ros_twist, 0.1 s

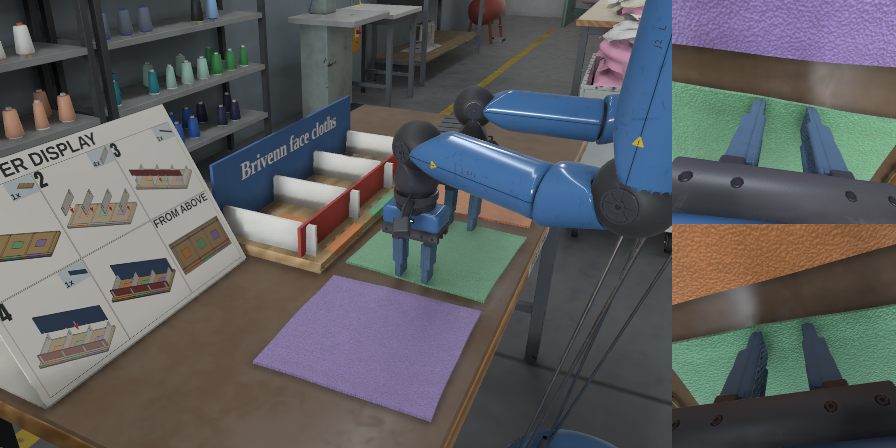R 375 -129 16, 1 7 -100, -100 7 0, 36. L 390 89 16, 0 -7 -100, 100 -7 0, 36. Base. Camera 104 919 527, 41 -80 -44, -89 -46 -1

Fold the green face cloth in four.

right_twist: {linear: {x: 0.000, y: 0.000, z: 0.000}, angular: {x: -0.01, y: -0.03, z: 0.00}}
right_gripper: {position: 0.026}
left_twist: {linear: {x: 0.002, y: -0.003, z: 0.001}, angular: {x: -0.01, y: -0.03, z: -0.01}}
left_gripper: {position: 0.026}
cmd_vel: {linear: {x: 0.000, y: 0.000}, angular: {z: 0.00}}
